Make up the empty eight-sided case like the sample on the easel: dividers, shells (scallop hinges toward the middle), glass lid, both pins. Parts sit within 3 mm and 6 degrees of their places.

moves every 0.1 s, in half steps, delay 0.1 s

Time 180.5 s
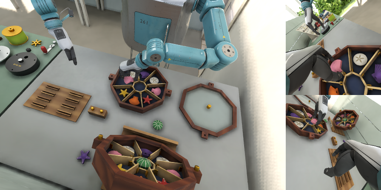C557 R426621378500600500551500414033t515513625i515580625m506543574e390566465 L489634366500600500598500481029t515484624i515423625m506455564e583594363

L490524513502514501500
L498510503
hold
hold
hold
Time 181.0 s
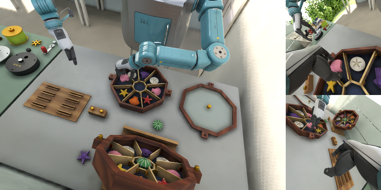C557 R426621378500600500551500414033t515513625i515580625m506543574e390566465 L487639368500600500596500472029t515484624i515423625m506455564e581595363

hold
hold
L501500498
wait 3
L500514497
L501528496500502500500
L501534496
L500530497
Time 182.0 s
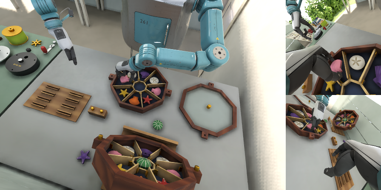C557 R426621378500600500551500414033t515513625i515580625m506543574e390566465 L487642367500600500596500472029t515484624i515423625m506455564e581598364

L500528500
L500524500
L500516500
hold
hold
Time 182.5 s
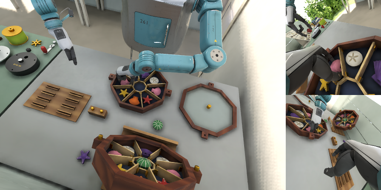C557 R426621378500600500551500414033t515513625i515580625m506543574e390566465 L487648367500600500596500472029t515484624i515423625m506455564e581600365

hold
Lt500497500i501503500
L503498500500500503500t500501500i500501500
L503496500503500512500i500499500
L503494500506500522500t500501500i500498500
L501492498506500525500t500501500i500498500
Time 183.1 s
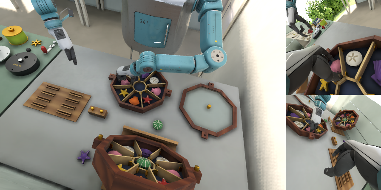C557 R426621378500600500551500414033t515513625i515580625m506543574e390566465 L487647367491600502596509472032t515485624i515422625m506455564e585603366

L500492500508500526500
L499494502510500527500i500499500m500501502
L499494502508500526500i500499500
L497494500506500525500
L497496500506500522500
